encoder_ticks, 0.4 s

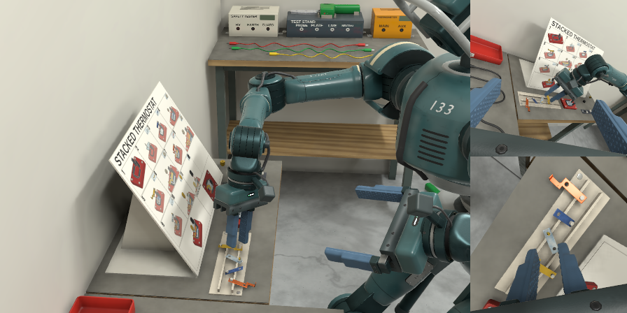R joints 84 18 -85 87 -101 83 -50, 509 -8 55, 15 13 -98, 87 46 20, 24. L joints 21 36 33 122 -83 90 1, 414 292 269, 60 -77 -23, -67 -64 37, 110. Torso joints 301. Base. Camera 757 943 754, -22 -86 -46, -96 26 -2
3002,2253,1084,3038,894,2991,1484,24,2282,2453,2421,3439,1104,3076,2059,110,301,0,0,2048

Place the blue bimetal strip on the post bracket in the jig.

3015,2187,1068,2944,926,3013,1261,24,2283,2453,2421,3439,1104,3076,2059,110,301,0,0,2048
